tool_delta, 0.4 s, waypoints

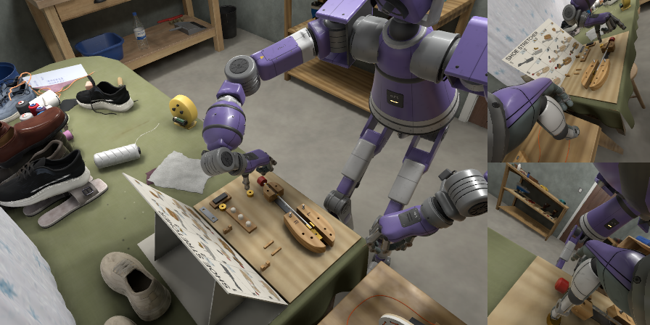R -8 796 798, 20 97 16, 76 -26 59, 71, tips 15 -11 123, 16 106 123, 6 43 77, -10 41 66. L 280 724 472, 0 100 0, 100 0 -4, 42, tips 15 -18 124, 24 -75 126, 6 -75 125, -10 -40 66. Base. Camera 1595, -5 68 73, 100 8 0

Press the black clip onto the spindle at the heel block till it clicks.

R502489497503496514481t500515501i500487502m500500497r500500499 L500500500500500498501t500500500i500500500m500500500r500500498 B500500500
